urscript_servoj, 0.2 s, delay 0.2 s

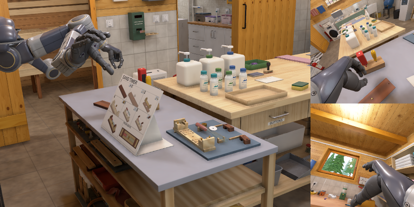R joints 13 106 102 100 27 -49 -111, 348 -734 1319, 47 -84 -28, -14 -38 91, 96, tips 15 -12 123, 21 106 124, 4 106 125, -13 107 122, -28 104 102. L joints 36 57 -31 75 37 -84 16, 637 299 1061, 4 -25 -97, -99 -16 0, 9, tips 15 -35 124, 24 -59 125, 6 -59 125, -10 -40 66, -22 -39 60. Torso joints 637. Base. Camera 117 -1724 1494, 33 89 -31, 93 -36 -5
servoj([0.2242, 1.8569, 1.7747, 1.7407, 0.4711, -0.8564, -1.9416]) # right
rq_move(0) # right
set_thumb([0.015, -0.012, 0.123]) # right
set_index([0.021, 0.106, 0.124]) # right
set_middle([0.004, 0.106, 0.125]) # right
set_ring([-0.013, 0.107, 0.122]) # right
set_little([-0.028, 0.104, 0.102]) # right
servoj([0.6284, 0.9943, -0.5446, 1.3051, 0.6439, -1.4666, 0.2868]) # left
rq_move(231) # left
set_thumb([0.015, -0.035, 0.124]) # left
set_index([0.024, -0.059, 0.125]) # left
set_middle([0.006, -0.059, 0.125]) # left
set_ring([-0.010, -0.040, 0.066]) # left
set_little([-0.022, -0.039, 0.060]) # left
set_torso([0.637])
set_base([0.000, 0.000, 0.0000])

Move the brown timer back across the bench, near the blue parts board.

servoj([0.6295, 0.9919, -0.5449, 1.3060, 0.6434, -1.4655, 0.2857]) # left
rq_move(255) # left
set_thumb([0.015, -0.037, 0.124]) # left
set_index([0.024, -0.057, 0.125]) # left
set_middle([0.006, -0.056, 0.125]) # left
set_little([-0.021, -0.039, 0.060]) # left
